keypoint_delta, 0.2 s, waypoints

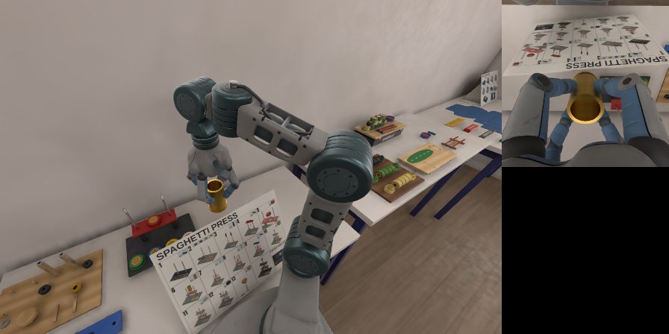R -101 396 368, 0 100 0, -97 0 26, 44, tips 0 -31 157, 31 0 157, 0 31 158, -31 0 157. Base. Camera 761, 0 64 77, 100 0 0

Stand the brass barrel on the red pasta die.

R401518512484500504513500497t500516494i476500490m501475489r523499490 B500500500
